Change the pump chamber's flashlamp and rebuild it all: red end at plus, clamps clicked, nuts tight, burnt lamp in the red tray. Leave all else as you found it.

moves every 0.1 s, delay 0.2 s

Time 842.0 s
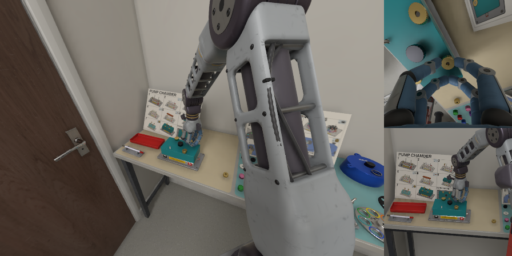C533 R502610386500600500569500573019t519483646i518518646m482507642r482495641e524488315 E482533

R501500509500441500500t500516494i500478491m500491497r500508497
R498499509500441500500t500515494i500479491m500493497r500507497
R496499508500441500500t499514495i500480492m500494497r500506497
R495500507500440500500t500512495i500483493m500496498r500504498
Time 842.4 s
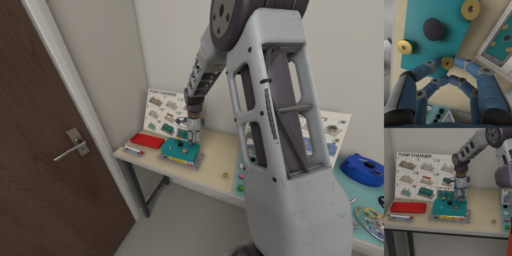C533 R503610390500600500487500599019t519482646i518517647m482507643r482495642e524489317 E482533

R494500506500440500500t500511496i500484494m500497499r500502499
R493500505500441500500i500485495m500498499
R491499503500441500500r500502499
R491499501500441500500
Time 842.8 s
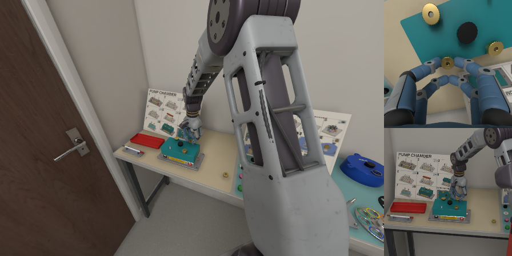C533 R501610393500600500415500552020t519482646i518518647m482507643r482495642e523491320 E482533

R491500498500441500500
R493500497500450500500
R496499498500473500500
R499498500500492500500
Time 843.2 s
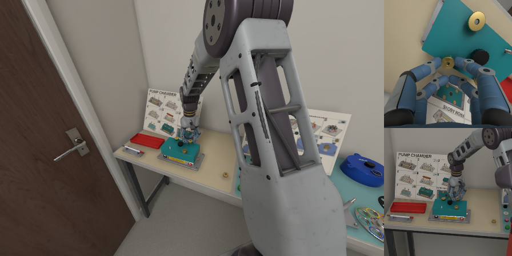C533 R497610393500600500406500467020t519482646i518518647m482508643r482494642e521492320 E482533

R500497500
R500497500
hold
Rt499510497i500485495r500501500
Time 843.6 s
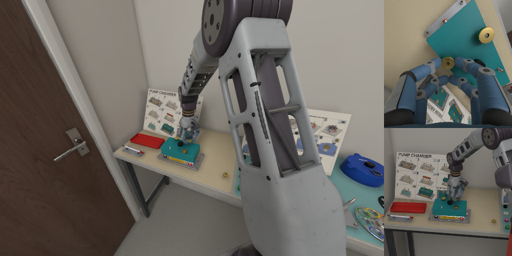C533 R496609393500600500416500445020t519482646i518518647m482508643r482494642e521491319 E482533

hold
hold
R502491499t500509497i500487495m500499500r500501500
R504483498500502500500t500508497i500489496m500502500r500499500
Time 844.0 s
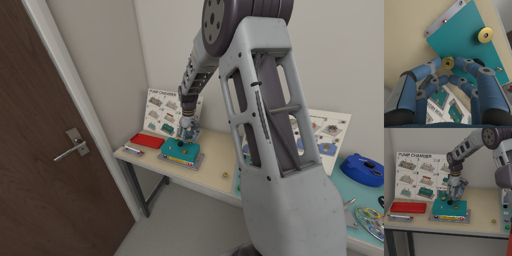C533 R496609393500600500416500446020t518482647i518518647m482508643r482494643e521491319 E482533

R511485494500506500500t500507498i500490497m500503501r500497501
R519492489500511500500t500506498i500491497m500504501r500496501
R530496482500517500500m500502501r500497501
R539499477500521500500
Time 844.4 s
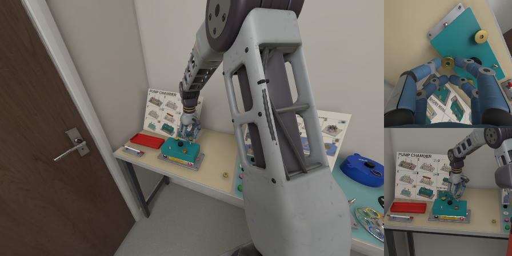C533 R499604392500600500414500449020t518482647i518518647m482509643r482493643e523489316 E482533

R546500472500525500500t500508497i500488496m500498499r500502499
R550500469500528499500t500509497i499487496m500497499r500504499
R552500469499529499500i499487496m500497499
R551502470499528500500i499487496
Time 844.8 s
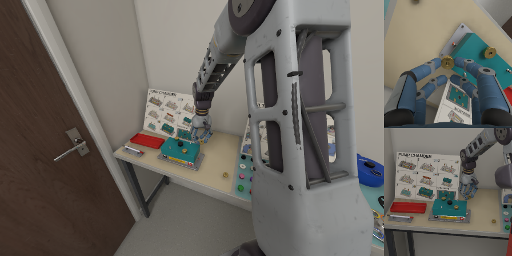C533 R515603382499600500403499478021t518482647i518518647m482511644r482491644e531483308 E482533

R546507473500525500500i499488496m500500501r500499500
R539515476500522499500t500507498i499490497m500502501r500498501
R529526482499517499500t500506498i499491497m500503501r500496501
R520535488499511500500t500505498i499493498m500504501
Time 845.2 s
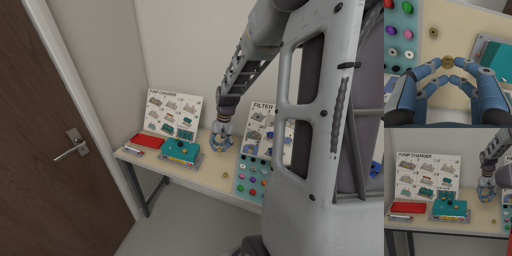C533 R536604369499600500402499519020t518482647i518518647m482509643r482493643e539478298 E482533

R511538494500506500500i499494498m500504501r500496501
R505537498i499493498m500502501r500498501
R501532500t501508497i499489496m500497499r500503499
R500525500t501511496i499484494m500492497r500508497
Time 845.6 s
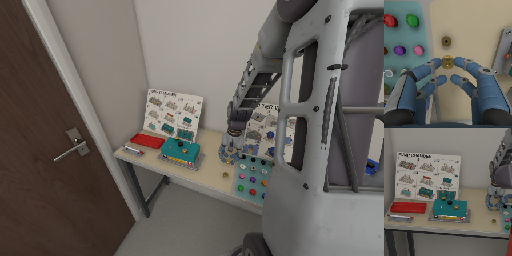C533 R546618363499600500407500537021t518482647i518518647m482512645r482490644e543481305 E482533

R500517500i499483494m500491497r500508497
R500512500t500508497i499488496m500496498r500504498
R500506500t500503499i500496499m500502501r500498501
Rt499500500i500501500m500504501r500496501
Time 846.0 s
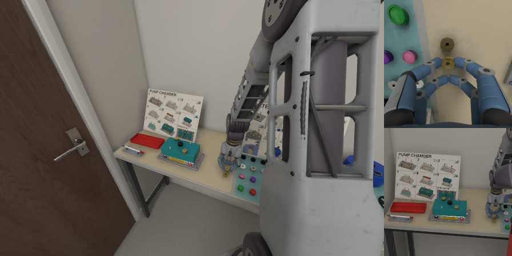C533 R546629363500600500407500537020t519482647i518518647m482508643r482493643e544486314 E482533

Rt500499500i500501500m500504501r500496501
Rt500499500i500501500m500504501r500496501
Rt500499500i500501500
Rt500497500i500503500m500504501r500496501
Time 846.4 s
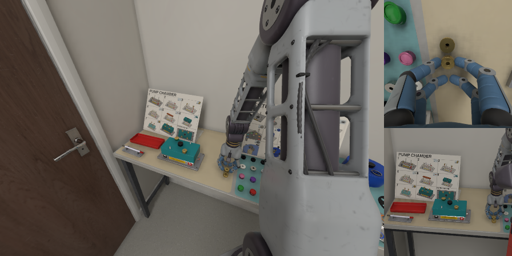C533 R546631363500600500407500537023t519481647i518520647m482511644r482491644e544487315 E482533

Rt500495500i500505500m500508501r500490501
Ri500504499m500509501r500489501
Rt500498499i500502499m500508501r500491501
Rm500505501r500495501
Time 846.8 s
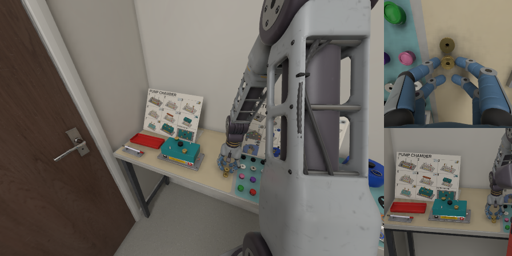C533 R546631363500600500407500537029t519478647i518522647m482515645r482486645e544487315 E482533

Rt500501500r500497501
hold
hold
hold
R500488500
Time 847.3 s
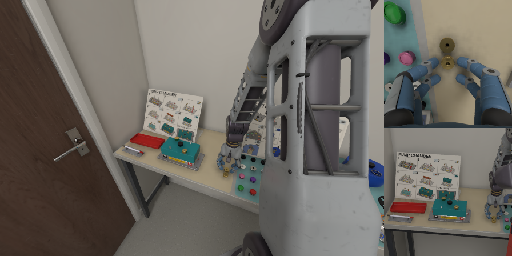C533 R546631363500600500407500537032t519476647i518524647m482523646r482477646e544487315 E482533

R500475500500501500500
R499462499
R498455500500503500500
R494454501500511500500
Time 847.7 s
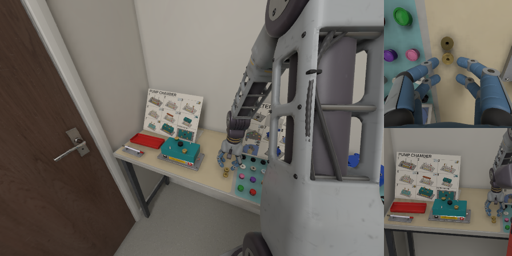C533 R546624363500600500407500538032t519476647i518524647m482523646r482477646e543484311 E482533

R489461501500520500500
R483472501500531500500
R478483502500541500500
R474493503499548501500
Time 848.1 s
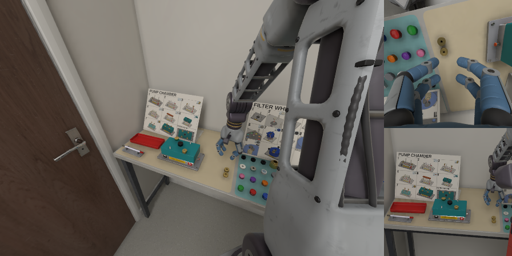C533 R543606363500600501418500557032t519476647i518524647m482523646r482476646e542477296 E482533

R472498503500551501500
R471501503500553500500
R471501503500554500500
R471500503500554501500
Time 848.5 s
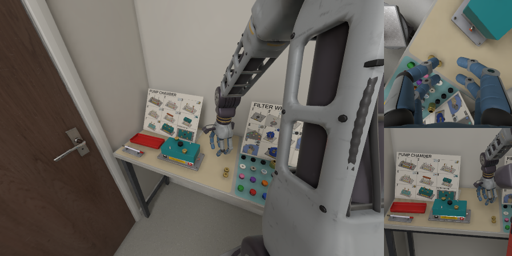C533 R533603364500600500467500594032t519476647i518524647m482523646r482476646e538477294 E482533

R471499503501553501500
R471500503501553501500
R471501502500554501500
R471500502500554501500
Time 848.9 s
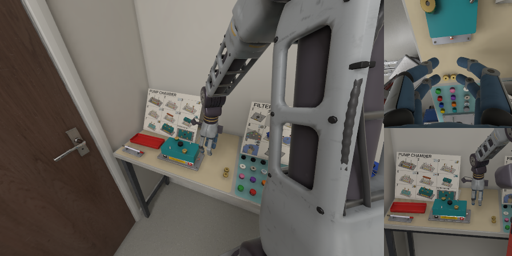C533 R519603366500600500553500585032t519476647i518524647m482523646r482476646e534477296 E482533

R471500503500553500500
R472500503500553500500
R471500503500554501500
R471500502500554501500
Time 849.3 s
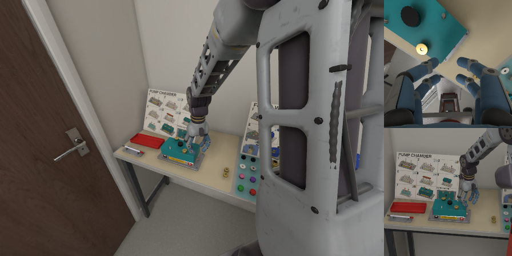C533 R506603367501600500598499521032t519476647i518524647m482523646r482476646e529479298 E482533

R472500503500552501500
R475501503500547500500
R479503502500539500500
R485508501500527500500
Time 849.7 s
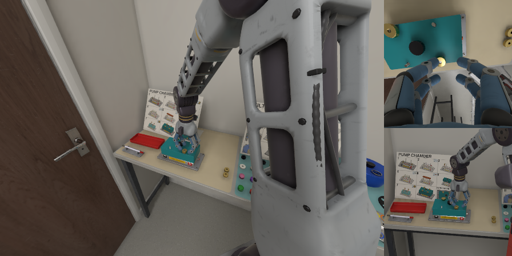C533 R494603368500600500584500445032t519476647i518524647m482523646r482476646e524480300 E482533

R493514501501515501500
R497518501500506501500t500503500i500497500m500498500r500502500
R500515500500502500500t500505500i500494500m500496500r500504500
R500510500t500505500i500495500
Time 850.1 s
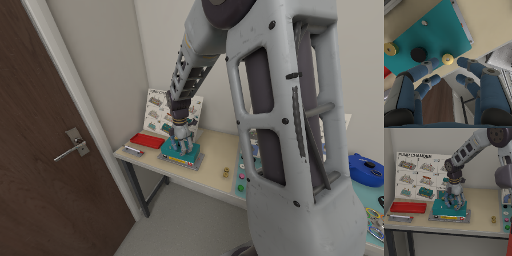C533 R488607368500600500560500420032t519477647i518524647m482523646r482476646e520482303 E482533

Rt500505500i500495500m500496500r500504500
R500502500t499500500i500499500m500496500r500504500
Rt500499500m500496501r500504501
Rm500496500r500504500
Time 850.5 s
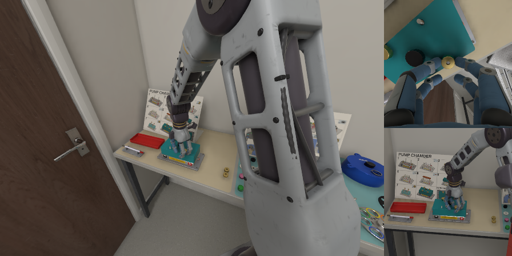C533 R488611369500600500559500420023t519481647i518520647m482519646r482481646e519484306 E482533

Rt500513495i500483494m500486494r500514494
R500500500t500526488i500467483m500470483r500530483
R502500499500488500500t500533482i500456472m500462474r500537474
R505499496500465500500t500531483i500458473m500472481r500528481
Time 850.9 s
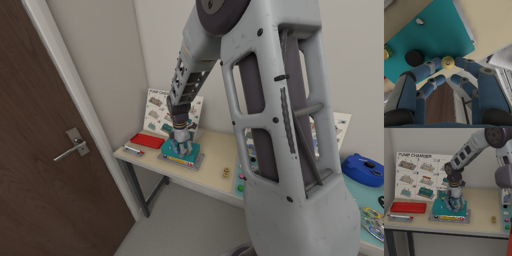C533 R488611369500600500559500420020t519482646i518518646m482509644r482491643e518484306 E482533

R508499495500448500500i500458475m500473483r500527483
R509499496500442500500t500530484i500460476m500475484r500525484
R510499498500440500500t500529485i500461477m500476485r500524485
R510499500500440499500t500528486i500462479r500523486
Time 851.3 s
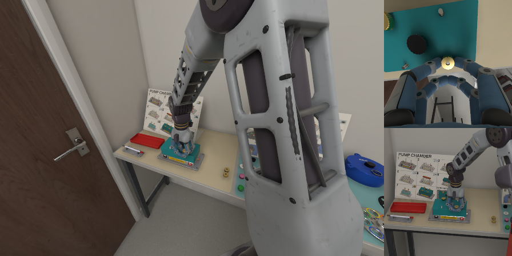C533 R490611367500600500593500463018t519483646i518517646m482505641r482495641e520483305 E482533

R509499503500440499500i500463479m500477486
R509499505500440500500t500527487i500464480m500478487r500522487
R508499506500440500500
R506499508501441500500t500526487m500479487r500521488
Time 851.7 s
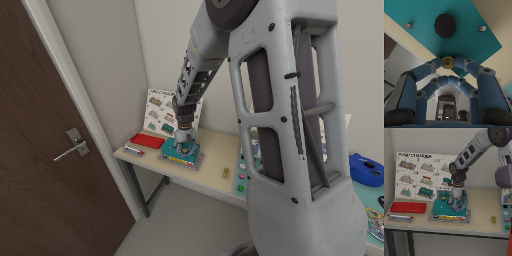C533 R494611367500600500587500550018t519483646i518517646m482505641r482495641e521483304 E482533

R504499509500441500500i500465481m500479488
R502499509500440500500t499525488m500480489r500520489
R500499509500440500500
R498499509500441500500i500466482
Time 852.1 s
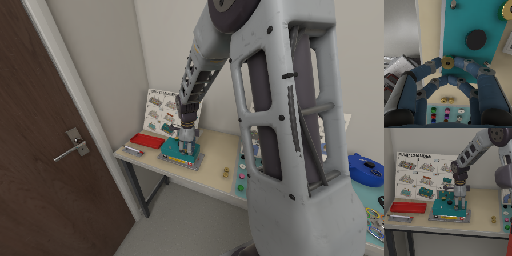C533 R496611370500600499515500599018t519483646i518518646m482505642r482495642e522483306 E482533

R497499507500451500500t500514494i500480492m500489494r500511494
R498499504501472500500t501501500i500498500m500499500r500501500
R499499501501490500500t501500500i500501500m500501500r500499500
R500499500500498500500t500499500
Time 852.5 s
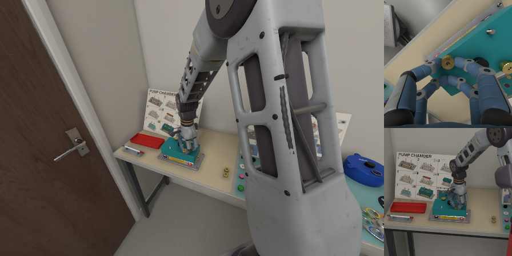C533 R496611374500600500442500582019t518483646i518518646m482505642r482494642e522485308 E482533

R500500500i500500499m500500499r500500499
Rt500499499i500500499m500500499r500500499
Rt500496499i500503499m500503500r500497500
Rt500495500i500505500m500511503r500490503
R501500498500515500500t500497500i500504500m500513503r500488503
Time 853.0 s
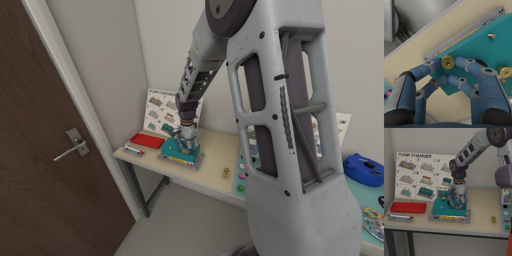C533 R496611374500600500439500579024t519481647i518520646m482507642r482493642e522485308 E482533

R503500494500539500500i500501500m500511503r500489503
R503500492500555500500i500501501m500507502r500493502
R501500492500560500500
R499500491500560500500i500500501m500502501r500498501
